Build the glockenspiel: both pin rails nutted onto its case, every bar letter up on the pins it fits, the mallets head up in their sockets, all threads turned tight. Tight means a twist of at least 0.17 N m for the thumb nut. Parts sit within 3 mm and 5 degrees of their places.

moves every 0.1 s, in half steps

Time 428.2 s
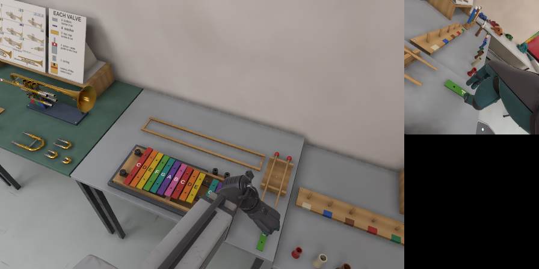C549 R556733351502600505591500458018t515531622i524564623m506564623r491532578l482532571e516674337

R514520491
hold
hold
hold
hold
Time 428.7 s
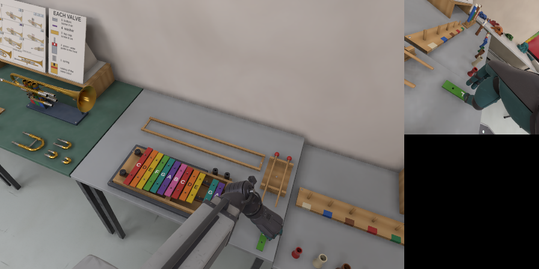C549 R558735350503600505591499458018t515531622i524564623m506564623r491532578l482532571e517677336

R502514504501502497500
R502528504
R504534503499500498500
R503532501
R503526501
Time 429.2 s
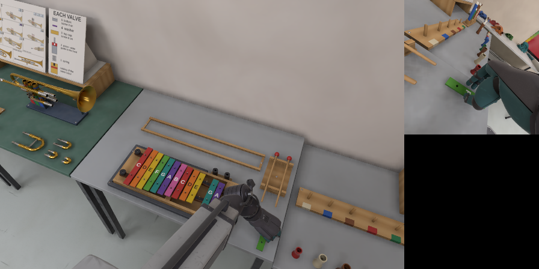C549 R558742350505600505590498457018t515531622i524564623m506564623r491532578l482532571e517682337

R502520499
R502510499
hold
hold
R502502499
Rm501500500
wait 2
R503502501i500495499
R503504501i500494499
Rt500501500i500499500
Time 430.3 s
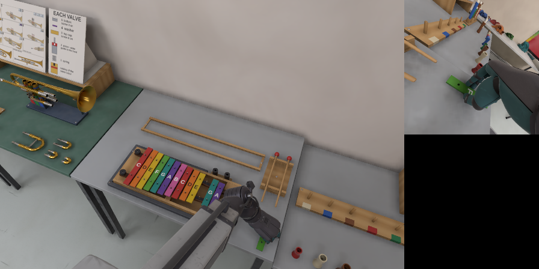C549 R558744350505600505590498457017t515530622i524562623m507564623r491532578l482532571e517684337

Rt501507498i500499500m499497499r500499498l501500499
Rt501509498i499498500m499496499r500499496l501500497
Ri499497500l501499496
Ri499496499m500496499r500499496l501499496
Rr500499496l501499497
Rr500499496l501500497
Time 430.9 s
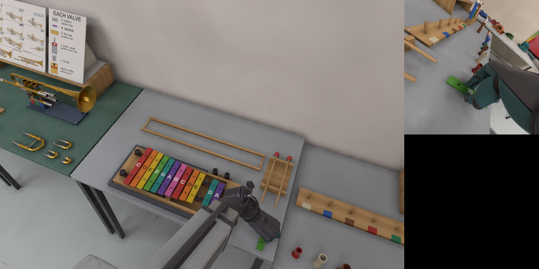C549 R558744350505600505590498457014t515533622i523561623m506563623r492531574l482531566e517684337

hold
Ri501500500r500500497
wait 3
R503502501
R503500501
R503500501t500507497i499500500m500495498
R502496499i499498500m500497499
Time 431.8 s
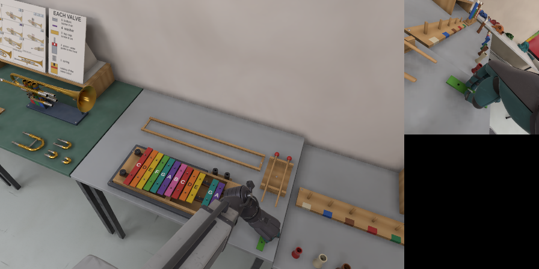C549 R558743350505600505590498457009t516536621i524559622m506561622r492530571l483531563e517684337

R502490499t500506498i499497499r500499497l501500499
R503484501t501506498m499497499r500499496l501500498
R503484501t501507498i500498500r500499496l501500498
R502490499t501507498i500498500m500495498r500500496l501500498
Rt501508497r500500496l501500498
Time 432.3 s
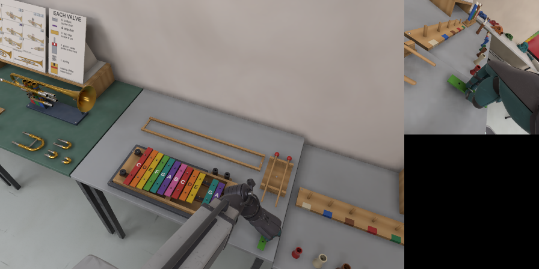C549 R558740350505600505590498457005t515539620i523556621m506562623r492529568l483531560e517681337

Rl501500498
R501500502r500500497
hold
Rr499500498l500500499
hold
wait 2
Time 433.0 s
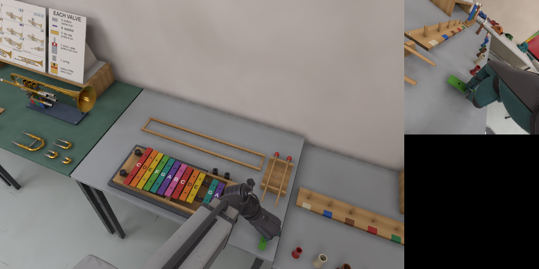C549 R558740350505600505590498457004t516540620i523555621m507563623r492529564l482531557e517681337

R492476515500494500500
R480450532500486500500
R473438546500474500500
R472444558500462500500
R478460566500448500500
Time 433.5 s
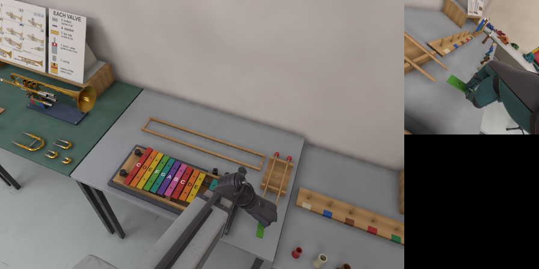C549 R553729359504600505597497474004t516540620i523555621m507563623r492529564l482531557e512672339

R485478570500438500500
R489490570500430500500
R488494568502426499500
R487496560502424499500
R485496552502424499500
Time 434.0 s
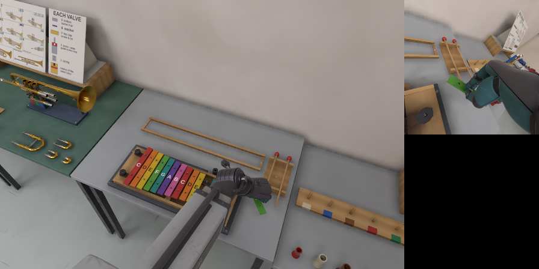C549 R548725377501600506594497535004t516540620i523555621m507563623r492529564l482531557e512669340

R482496542502424499500
R478496533503424501500
R472496520503424501500
R468496511503424501500
R459496502502424499500
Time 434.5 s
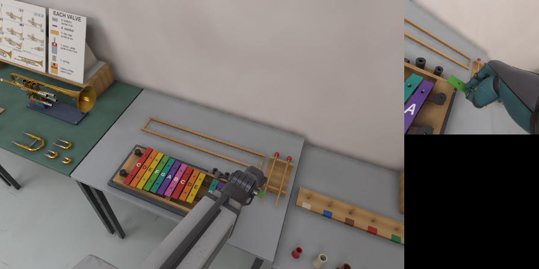C549 R542724384499600506556496583004t516540620i523555621m507563623r492529564l482531557e518668336

R452496497503426501500
R444496489503426501500
R438496486501424502500
R433496481501424502500
R433496481502426504500
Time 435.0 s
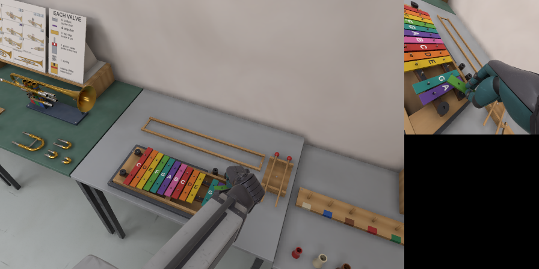C549 R525723382497600504486495599004t516540620i523555621m507563623r492529564l482531557e521667333

R435496485502424504500
R438498492499424503500
R443502501499424503500
R447508510499424503500
R453512518500424504500
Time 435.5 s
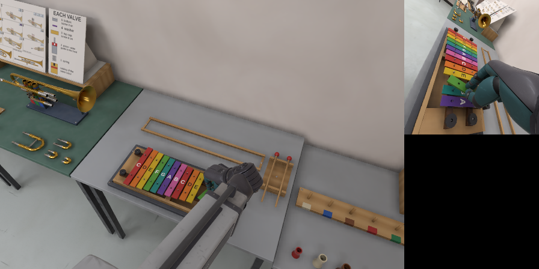C549 R509723381495600502427495568004t516540620i523555621m507563623r492529564l482531557e522668343

R459514522500430504500
R474510515499454503500
hold
hold
hold
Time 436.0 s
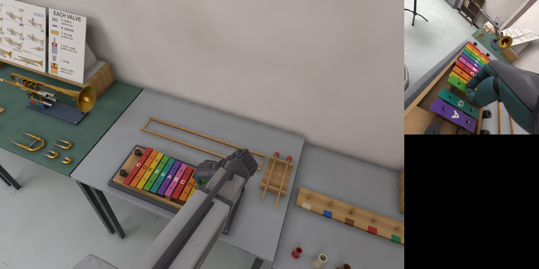C549 R503724384494600500408494539004t516540620i523555621m507563623r492529564l482531557e522670355

hold
R500508500495496504500
R500514500492492506500
R501512502
hold
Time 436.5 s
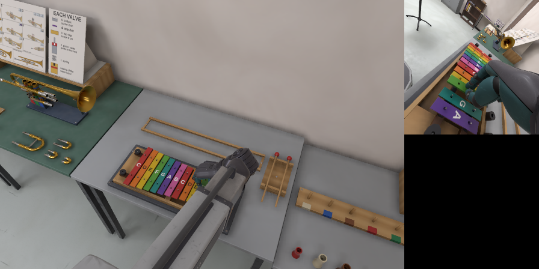C549 R503727384491600496407493537004t516540620i523555621m507563623r492529564l482531557e523672358

R502504499
R502506499
R502506499
R502506499
R502508499
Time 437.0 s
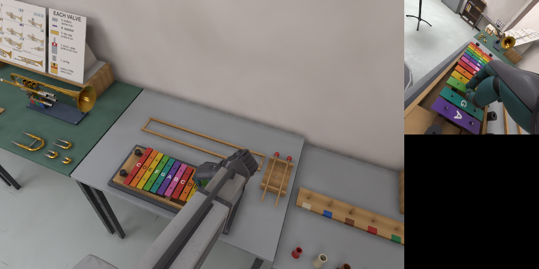C549 R502728384491600496407493537004t516540620i523555621m507563623r492529564l482531557e523674358

R502508499
hold
hold
R503504501499500498500
hold
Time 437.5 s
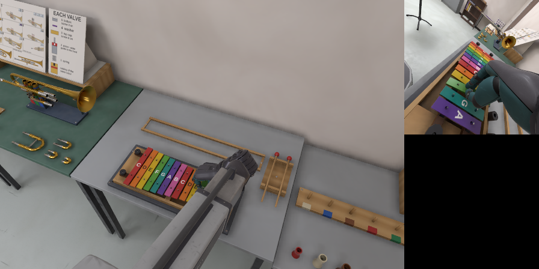C549 R502729384491600496407493536004t516540620i523555621m507563623r492529564l482531557e523674358

hold
Rr500500499
Rt500503499i500502500m499495498r500500502l501500503
Rt500496501i501506501m499499499r500500503l500500505
Rt499492502i501509502m500501500r499501509l500500510
Rt499491502l500501511
R503502501t499491502m500502501
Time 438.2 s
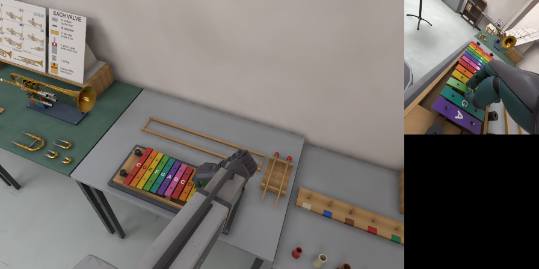C549 R502729384492600496407494536014t515534621i524563623m507563622r491529573l482531565e522674358

Rt500496501r500501503l500502505
Rt500499500r500501503l501501502
Rt500501500l501501502
hold
Rl500501501
R503498501t500499500i500502500m500503501
R507486510t500496500i500505500m500507501
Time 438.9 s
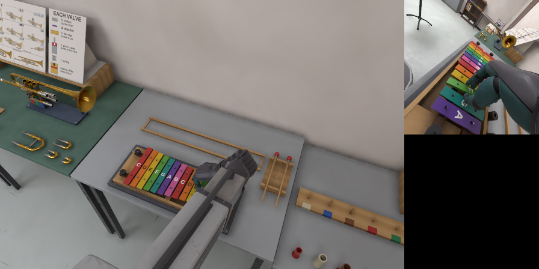C549 R502729384492600496407494537019t515530622i524564623m506565623r491531578l481532570e522674358

R511474523501500497500t500495500i500506500m500507500
R520476550505502491500i500504500m500503500
R526488567508504485500m500500499
R522494554507504488500
hold
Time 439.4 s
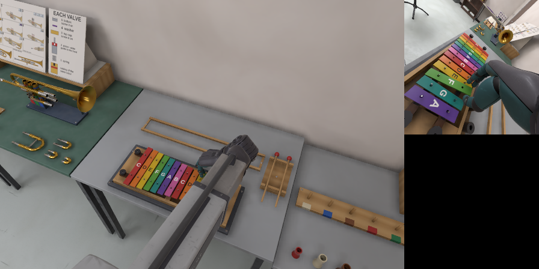C549 R507724395499600500408500538029t514526622i524570623m506570623r491531578l481532570e523669367

hold
hold
hold
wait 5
R504508498
R502516499
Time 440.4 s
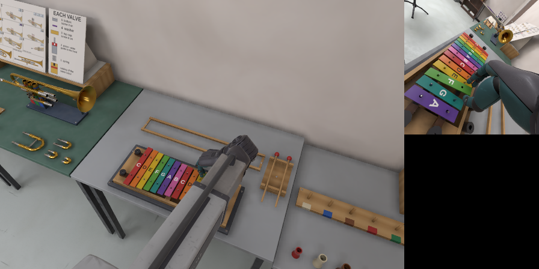C549 R507725396500600500408500538029t514526622i524570623m506570623r491531578l481532570e523670367

R502520499501502502500
R502518499
R502510499
R502504499
hold
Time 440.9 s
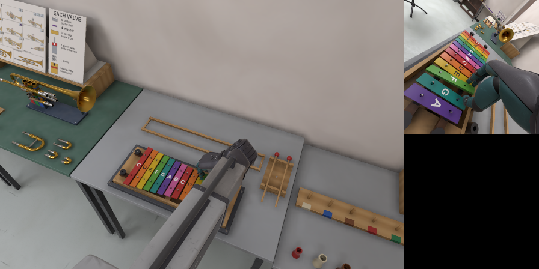C549 R507728396499600501408499539029t514526622i524570623m506571623r491531578l481532570e524673366

hold
hold
Rt501503500i500496500m500499500
Rt501506500i500492499m500496500
Ri500492499m500496500
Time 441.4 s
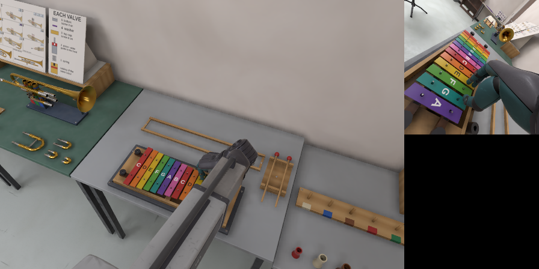C549 R507729395499600501408499539026t515527622i524568623m506569623r491531578l481532570e524673366

Rt500505500i500494499m500496500
Rt500504500m500496500
Rt500504500i500498500m500496500
Rt500504500m500496500
Rt500504500i500499500m500496500
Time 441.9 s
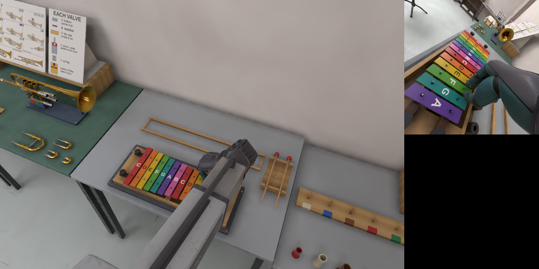C549 R507729395499600501408499539010t516535622i524560622m506562623r491531578l481532570e524673366

Rt499505500i500497499m500496500
Rt499505500i500495499m500495500
Rt500505500i500497499m500495500
Rt500505499i500502500m500495500
Rt500503500i499500500m500495500
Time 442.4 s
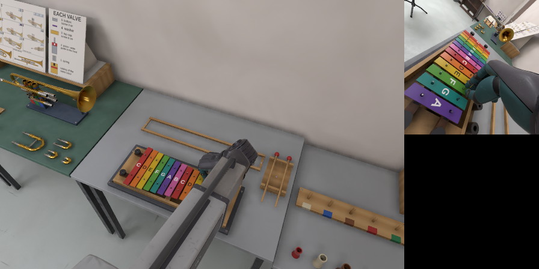C549 R507729395499600501408499539000t515542622i524555621m506555623r491531578l481532570e524673366

Ri500496499
Rt500503498i500497499m500499499l501500500
Rt501508496i499496499m499496498r500499497l501499498
Rt501508497i499497499r500499496l502499496
Rt500504499i500498500m500497499r500499496
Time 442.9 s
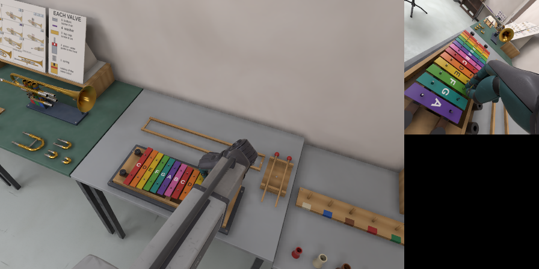C549 R507729395499600501408499539000t515544621i523553621m506552623r492530576l482532568e524673366

Rr500499496l501499496
Rm500498499r500499496l501500497
R503500501
R504502503r500500497
hold
R503504501
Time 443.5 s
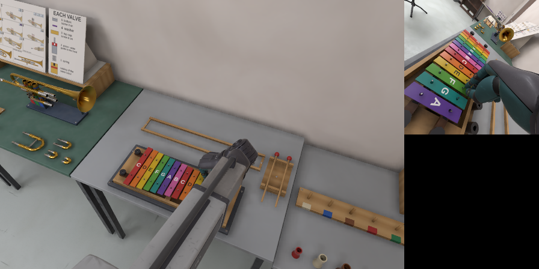C549 R507729396499600501408499539000t515544622i524553621m506553623r492529571l483531563e524673367

R502504499
R502504499
hold
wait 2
Rt500502499i499500500m500499499r500500499l501500501
Rt500494500i501506501m500506500r500501503l500500504
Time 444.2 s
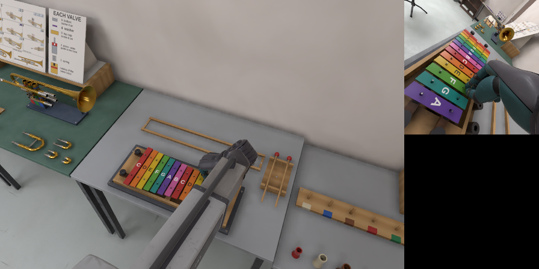C549 R507730396499600501408499539000t515544622i523554621m506553623r492530571l483531563e524674367

Rt500486500i501512502m500513500r499502504l500500505
Rt500483501i500514502m500515501r499502504l500500505
Rt500488500m500510500r500501503
Rr500500502l500501502
Rl500501502
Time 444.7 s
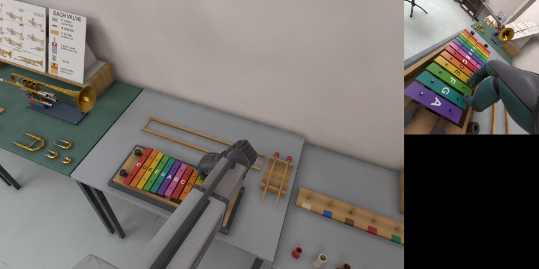C549 R507730396499600501408499539026t515527622i524568623m506568623r491531577l482531569e524674367

Rr500500501
Rl500501502
hold
Ri500501500
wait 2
R509484500500502500500t500503500i500496500m500497500
R520472504500506500500t500504500i500495500m500495500
R550476507500520500500t500504500
